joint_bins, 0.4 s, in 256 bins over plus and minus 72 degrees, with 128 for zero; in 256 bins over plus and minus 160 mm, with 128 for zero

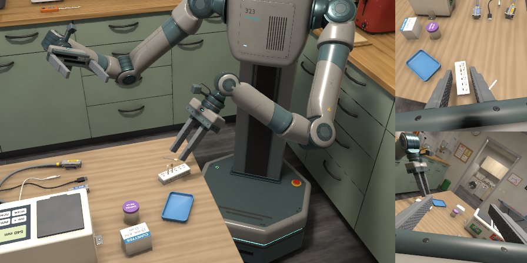R joints 11 42 40 97 -66 88 -73, 533 -495 263, 60 80 -7, 74 -52 42, 128. L joints 49 3 -59 109 -155 90 35, 607 -167 87, 53 -43 -73, -63 -78 0, 40. Torso joints 661. Camera 1630 193 945, -78 -23 -58, -29 96 1

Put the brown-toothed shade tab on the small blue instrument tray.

128 128 128 128 128 128 128 255 126 128 127 123 126 122 127 34 128
